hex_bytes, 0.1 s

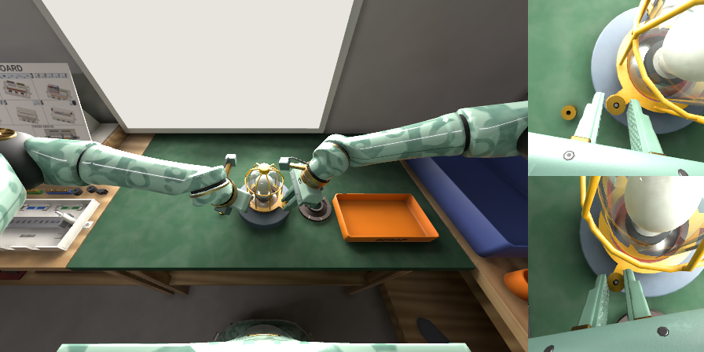R 69 454 288, -42 90 -3, -10 -2 99, 19. L -72 456 294, 17 90 40, 91 1 -41, 29. Base. Head 0 49. Camera 526, 0 75 66, 100 0 0

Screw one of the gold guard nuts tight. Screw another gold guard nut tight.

8007FE80174A7FB99BFFF8087F97FF70E7FD9A1FFF800800800800800
